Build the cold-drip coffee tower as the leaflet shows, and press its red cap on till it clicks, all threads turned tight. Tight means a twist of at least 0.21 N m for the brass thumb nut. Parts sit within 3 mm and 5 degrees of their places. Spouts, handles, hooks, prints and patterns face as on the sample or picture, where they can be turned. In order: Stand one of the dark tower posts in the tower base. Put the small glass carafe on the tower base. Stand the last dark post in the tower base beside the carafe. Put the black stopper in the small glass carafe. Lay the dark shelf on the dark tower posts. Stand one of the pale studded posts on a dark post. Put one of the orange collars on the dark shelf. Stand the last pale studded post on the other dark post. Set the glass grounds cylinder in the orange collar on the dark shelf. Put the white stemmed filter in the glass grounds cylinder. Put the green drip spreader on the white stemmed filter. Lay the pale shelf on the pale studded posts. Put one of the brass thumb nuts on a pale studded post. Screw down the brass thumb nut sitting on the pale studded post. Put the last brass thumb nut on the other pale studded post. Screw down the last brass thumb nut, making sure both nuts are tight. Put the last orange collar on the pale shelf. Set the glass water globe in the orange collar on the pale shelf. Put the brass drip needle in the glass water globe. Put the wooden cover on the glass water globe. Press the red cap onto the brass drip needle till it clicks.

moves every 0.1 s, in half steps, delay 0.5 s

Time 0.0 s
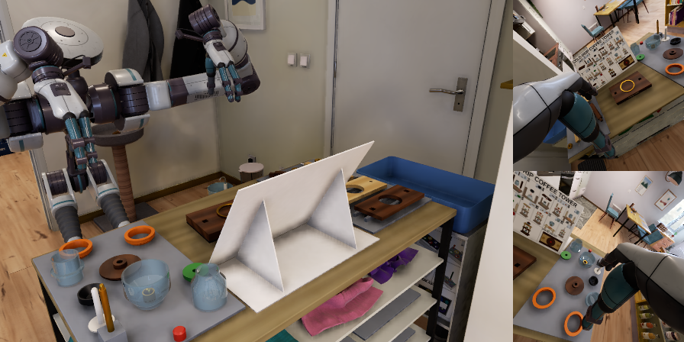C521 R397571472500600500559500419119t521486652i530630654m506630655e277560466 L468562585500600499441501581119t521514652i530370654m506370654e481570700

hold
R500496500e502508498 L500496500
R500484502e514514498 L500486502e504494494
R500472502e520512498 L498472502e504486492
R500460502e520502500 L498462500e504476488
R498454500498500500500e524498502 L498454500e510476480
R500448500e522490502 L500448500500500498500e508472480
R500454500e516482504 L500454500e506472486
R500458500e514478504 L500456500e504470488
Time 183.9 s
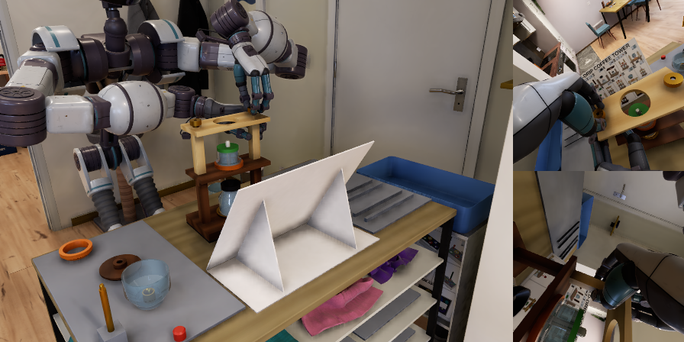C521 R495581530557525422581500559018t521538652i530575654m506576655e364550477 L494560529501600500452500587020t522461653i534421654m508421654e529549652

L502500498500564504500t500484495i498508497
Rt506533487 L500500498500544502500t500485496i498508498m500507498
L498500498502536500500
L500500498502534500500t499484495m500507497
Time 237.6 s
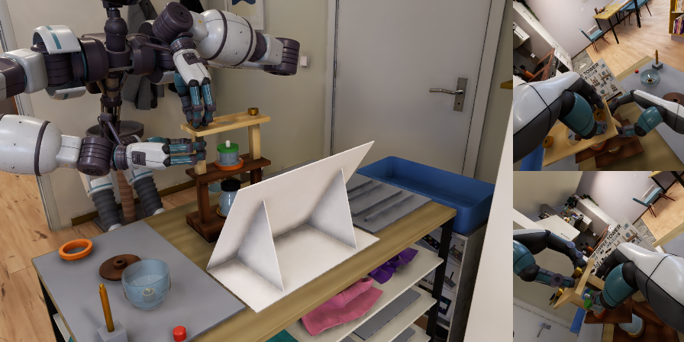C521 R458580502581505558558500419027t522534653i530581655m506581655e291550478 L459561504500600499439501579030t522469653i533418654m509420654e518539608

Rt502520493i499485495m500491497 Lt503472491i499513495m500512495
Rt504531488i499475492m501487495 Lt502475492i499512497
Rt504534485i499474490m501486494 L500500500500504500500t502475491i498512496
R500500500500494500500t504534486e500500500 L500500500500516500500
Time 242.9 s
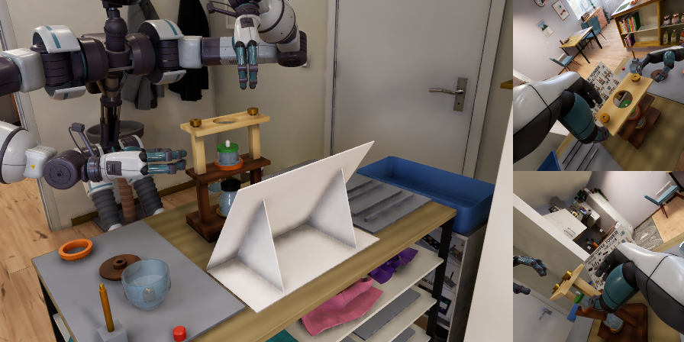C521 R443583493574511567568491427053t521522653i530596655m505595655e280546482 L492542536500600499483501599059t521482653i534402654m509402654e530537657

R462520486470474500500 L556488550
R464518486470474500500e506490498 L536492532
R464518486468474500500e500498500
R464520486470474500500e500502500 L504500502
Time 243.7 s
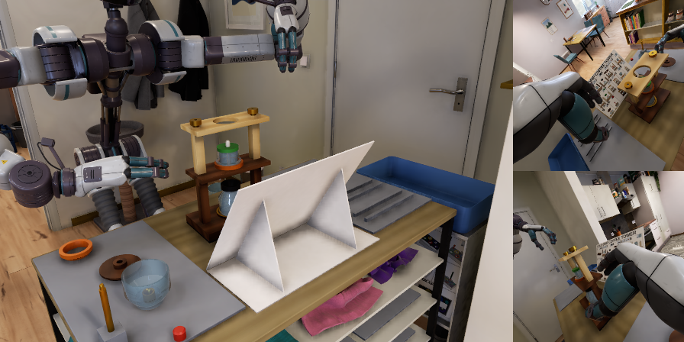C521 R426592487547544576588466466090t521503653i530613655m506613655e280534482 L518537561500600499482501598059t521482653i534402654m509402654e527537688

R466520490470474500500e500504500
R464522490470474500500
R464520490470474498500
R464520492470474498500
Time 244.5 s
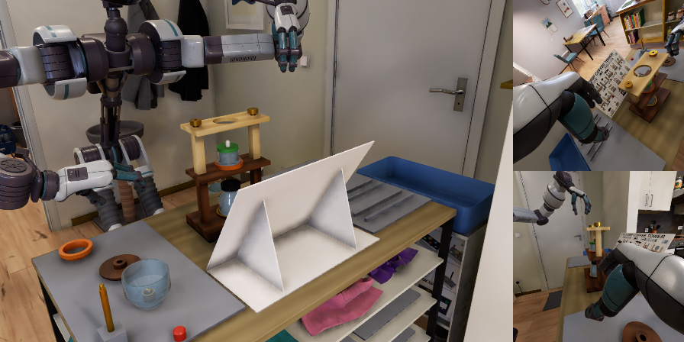C521 R409602481521575562591461515090t521503653i530613655m506613655e281532482 L518537561500600499482501598059t521482653i534402654m509402654e527537687

R462524494470474500500
R464524492470476500500e488502506
R464524494470476500500e484504508
R464524494470476502500e484504508
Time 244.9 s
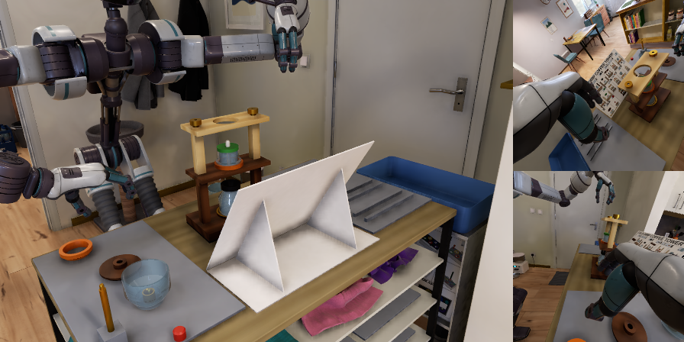C521 R401607479512587547586467539090t521503653i530613655m506613655e280530482 L518537561500600499482501598059t521482653i534402654m509402654e527537687

R464524494470476500500e484498508
R462530494470476500500
R458534494472476500500
R458538494476480502500
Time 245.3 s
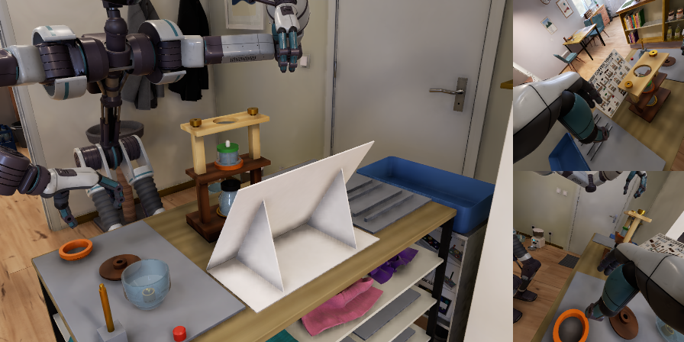C521 R394612477506595531578476558090t521503653i530613655m506613655e277530483 L518537561500600499482501598059t521482653i534402654m509402654e527537687

R468542494486488502500
R482536496494494500500
hold
hold
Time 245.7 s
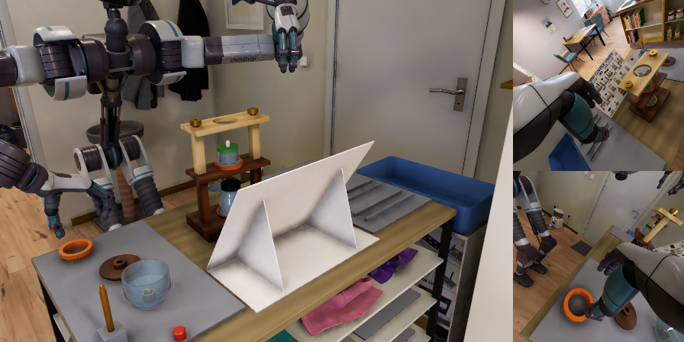C521 R385619474503600508565493576090t521503653i530613655m506613655e272531486 L518537561500600499482501598059t521482653i534402654m509402654e527537687

R500500500
hold
R500508500
R500522500
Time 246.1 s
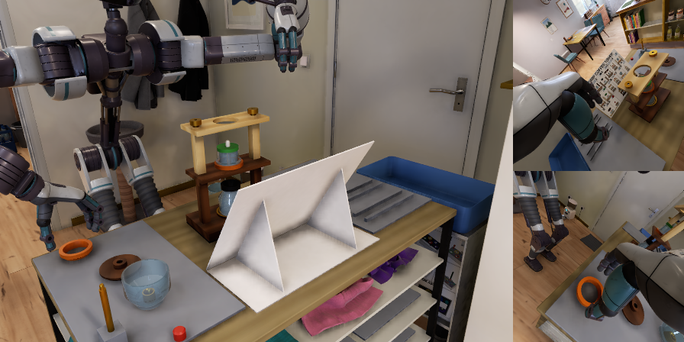C521 R380627473502600501560498580090t521503653i530613655m506613655e270532487 L518537561500600499482501598059t521482653i534402654m509402654e527537687

R500534500
R500534500
R500528500t500503500i500498500m500497500
R500516502t500507500i500495500m500493500
R500506502t500510500i500492500m500491500
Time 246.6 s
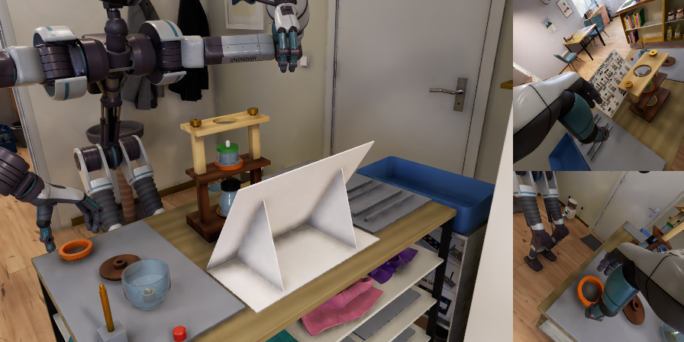C521 R380628473502600501560498580090t521503653i530613655m506613655e271533486 L518537561500600499482501598059t521482653i534402654m509402654e527537687

Rt500511500i500490500m500490500
Rt500504500i500490500m500495500
Rt500501500i500500499m500500499
Rt501509500i500498500m500499499
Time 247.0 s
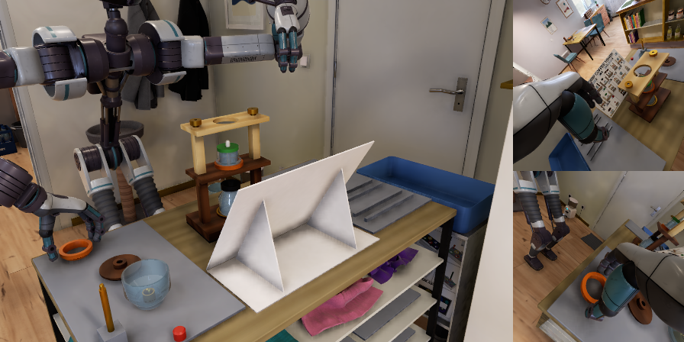C521 R380634473502600501560498580087t521504653i530612655m506611655e273534485 L518537561500600499482501598059t521482653i534402654m509402654e527537687

Rt501517499i500494500m500497499
Rt501517499i500491500m500495500
R500494500t501517499i500488500m500493500
R500480500m500492499
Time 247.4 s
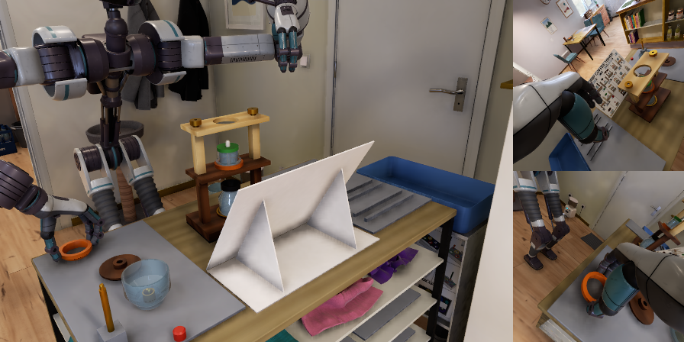C521 R380634473502600501560498580074t521509653i530604655m506603655e272534485 L518537561500600499482501598059t521482653i534402654m509402654e527537687

R504460504
R516440514
R530426528
R544424544500502502500
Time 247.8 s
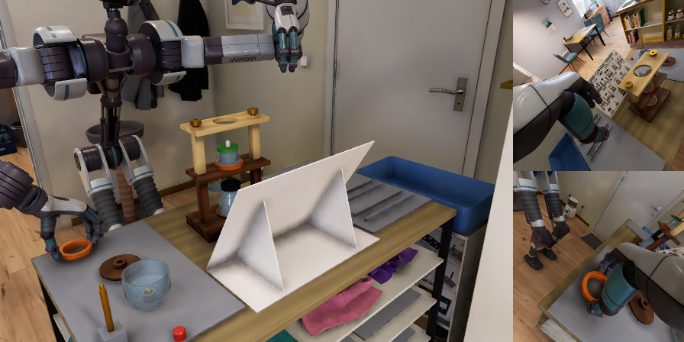C521 R380634473502600501560498580073t521512653i530606655m506604654e272534486 L518537561500600499482501598059t521482653i534402654m509402654e527537687

R556424554500506500500
R560426560500506500500
R560426560502506500500e526468486
R560428560502506500500
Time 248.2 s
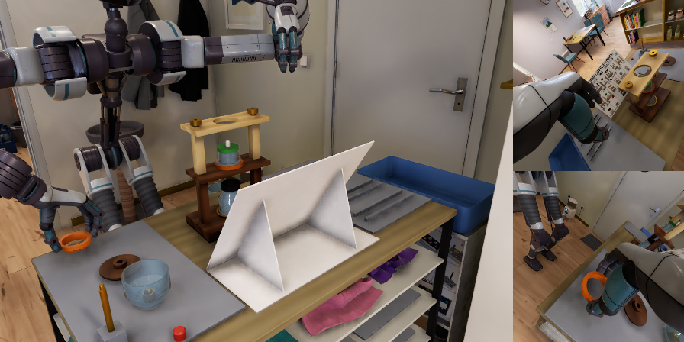C521 R381627474502600501560498580072t522512653i530605655m506603654e271533486 L518537561500600499482501598059t521482653i534402654m509402654e527537687

R560430560500506500500
R560432562500506500500
R562430562502508498500
R562430562502508498500e544454488
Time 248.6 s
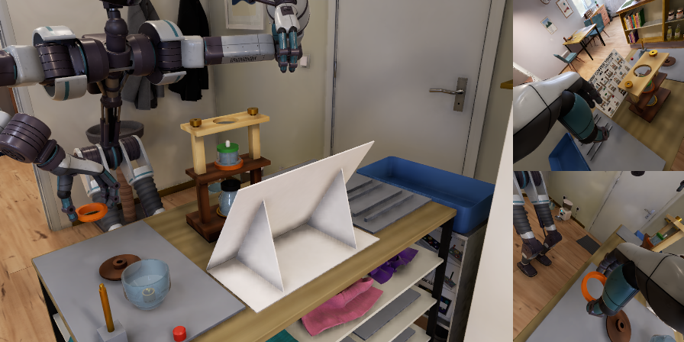C521 R392611485501600500563499578072t522512653i530605655m506603654e273529486 L518537561500600499482501598059t521482653i534402654m509402654e527537687

R562430560500506498500
R564430560500506500500
R566432560502506500500
R568432556502506498500
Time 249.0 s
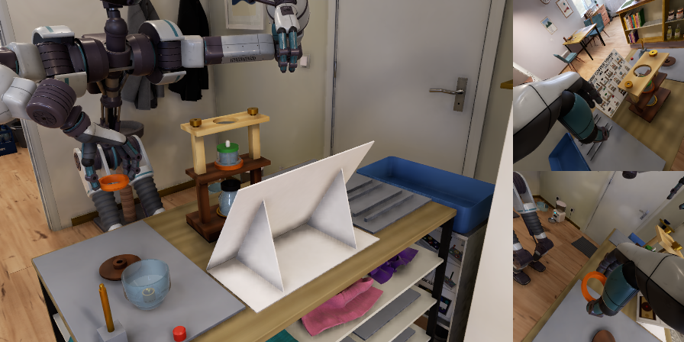C521 R406594500501600500567499574072t522512653i530605655m506603654e282520482 L518537561500600499482501598059t521482653i534402654m509402654e527537687

R570434552500506498500
R574434550500506500500e572440498
R578436546500506500500e580436504
R584438540500506498500t500517498
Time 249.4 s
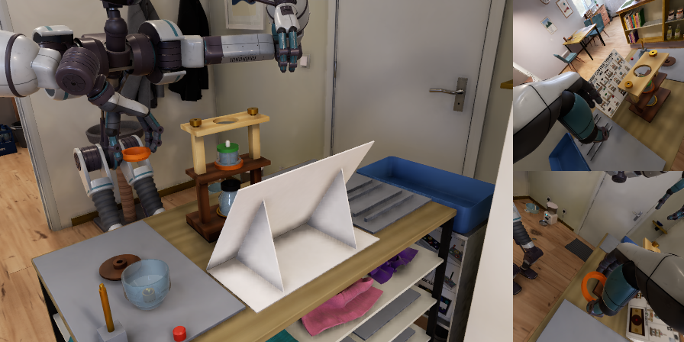C521 R418581511501600500570499571072t522512653i530605655m506603654e291512480 L518537561500600499482501598059t521482653i534402654m509402654e527537687

R588442528500508498500
R594450512500508498500
R598462492500506498500
R600482468500506500500
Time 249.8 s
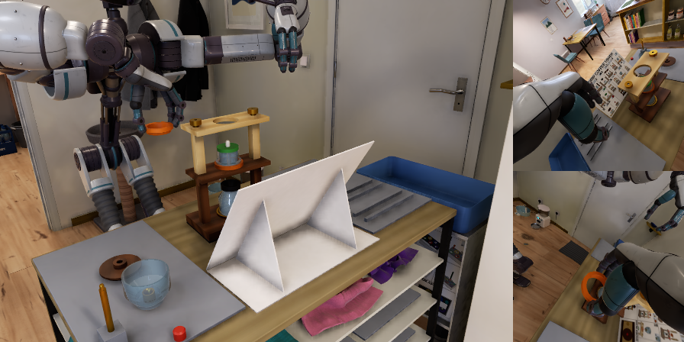C521 R433567523501600500573499568072t522512653i530605655m506603654e306501479 L518537561500600499482501598059t521482653i534402654m509402654e527537687

R596498450500506500500
R590512444500504498500
R574522452
R546532468498502498500
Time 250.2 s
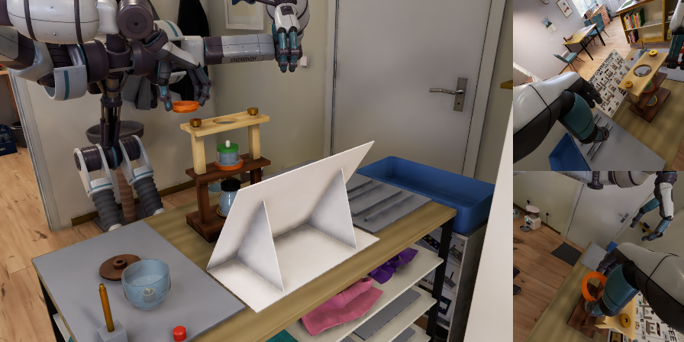C521 R454553529501600500577499564072t521512653i530605655m506603654e329488481 L518537561500600499482501598059t521482653i534402654m509402654e527537687

R522530484
R506516494e504500500
Re498498500
hold
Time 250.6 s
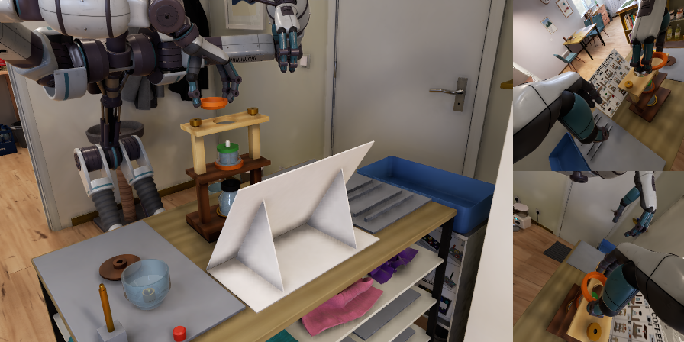C521 R474553519501600501579499561072t521512653i530605655m506603654e346491481 L518537561500600499482501598059t521482653i534402654m509402654e527537687

hold
hold
hold
R498504500502500500500
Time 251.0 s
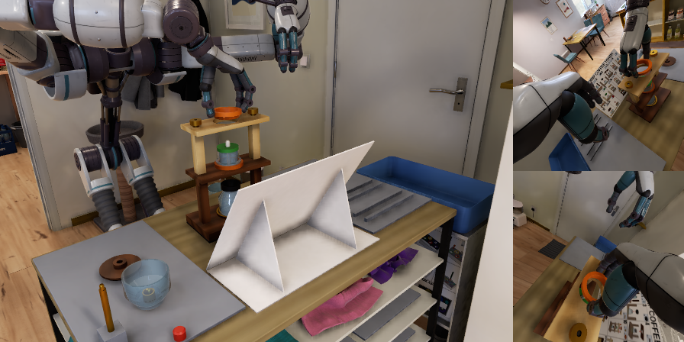C521 R478558516501600500579499561072t521512653i530605655m506603654e349493481 L518537561500600499482501598059t521482653i534402654m509402654e527537687

R498508500
R498510498502500500500
R498508498504500498500
R498508500
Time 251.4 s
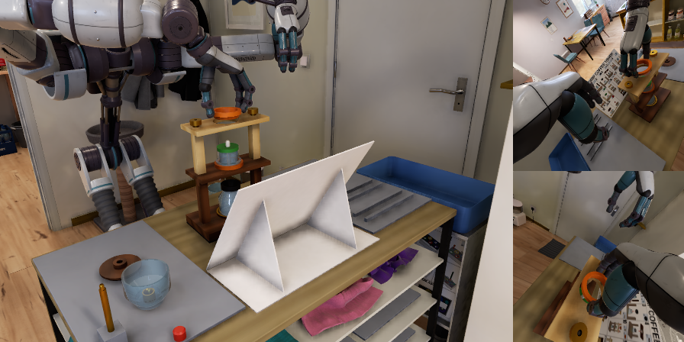C521 R478558516501600500579499561072t521512653i530605655m506603654e348493480 L518537561500600499482501598059t521482653i534402654m509402654e527537687

R498508500
R500506502
R500506502
R502508500
